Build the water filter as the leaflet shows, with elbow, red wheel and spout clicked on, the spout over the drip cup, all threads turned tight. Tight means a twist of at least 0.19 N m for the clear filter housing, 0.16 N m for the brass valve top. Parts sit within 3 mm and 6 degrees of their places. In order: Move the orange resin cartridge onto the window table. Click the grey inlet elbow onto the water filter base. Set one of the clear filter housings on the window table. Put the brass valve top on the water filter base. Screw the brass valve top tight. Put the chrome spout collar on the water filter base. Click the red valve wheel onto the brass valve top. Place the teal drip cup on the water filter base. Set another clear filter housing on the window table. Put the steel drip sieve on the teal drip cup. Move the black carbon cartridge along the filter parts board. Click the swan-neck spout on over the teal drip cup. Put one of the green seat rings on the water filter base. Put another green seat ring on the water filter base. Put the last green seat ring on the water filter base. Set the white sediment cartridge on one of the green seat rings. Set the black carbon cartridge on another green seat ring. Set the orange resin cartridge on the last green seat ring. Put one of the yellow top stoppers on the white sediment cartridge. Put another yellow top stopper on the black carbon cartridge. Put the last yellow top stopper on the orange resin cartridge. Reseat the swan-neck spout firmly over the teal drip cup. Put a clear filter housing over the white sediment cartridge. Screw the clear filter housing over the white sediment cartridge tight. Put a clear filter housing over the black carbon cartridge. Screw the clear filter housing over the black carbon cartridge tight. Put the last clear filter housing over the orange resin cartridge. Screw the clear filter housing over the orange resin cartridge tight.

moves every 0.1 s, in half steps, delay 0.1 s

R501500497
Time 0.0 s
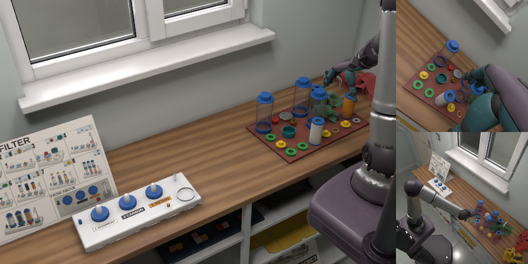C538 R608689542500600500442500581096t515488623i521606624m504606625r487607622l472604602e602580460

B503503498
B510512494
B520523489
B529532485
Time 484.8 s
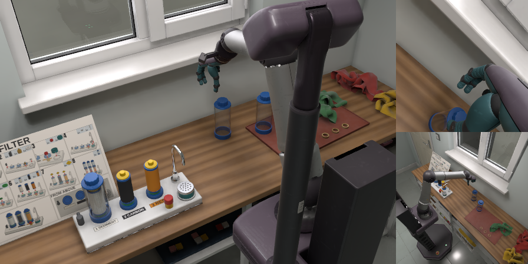C538 R504699578501600500439501579056t514511624i524582625m506582625r490540566l478539559e543617476

R560538558501484502500
R540544539
R526542522500494500500
R513532511
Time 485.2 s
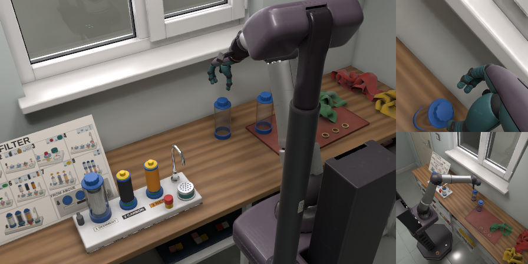C538 R514707589500600499432500573056t514511624i524582625m506582625r490540566l478539559e548623490

R506518503
hold
hold
hold
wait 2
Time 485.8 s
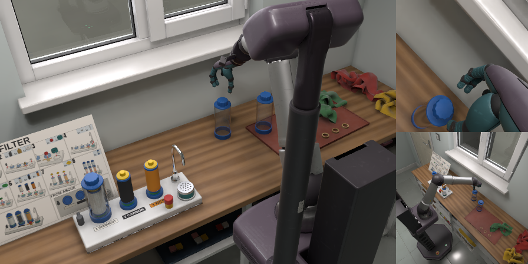C538 R515709590500600499432500573056t514511624i524582625m506582625r490540566l478539559e548624491

R501500497
hold
hold
R499498498
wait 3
R503510496
R503524496503500501500
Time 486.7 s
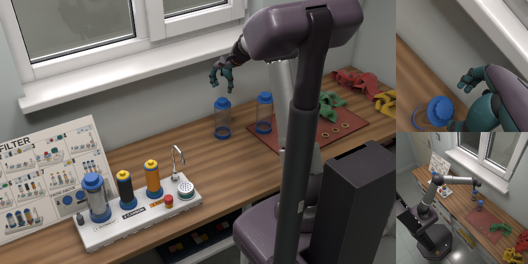C538 R514709590500600499432500573056t514511624i524582625m506582625r490540566l478539559e548624491

R501542497
R501552497
R501556497
R502552499
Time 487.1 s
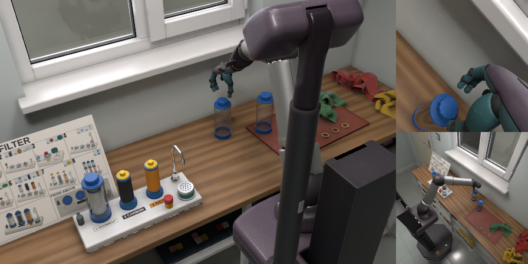C538 R514717589500600500432500573056t514511624i524582625m506582625r490540566l478539559e549626494

R502540499
R501530497
R501516497
hold
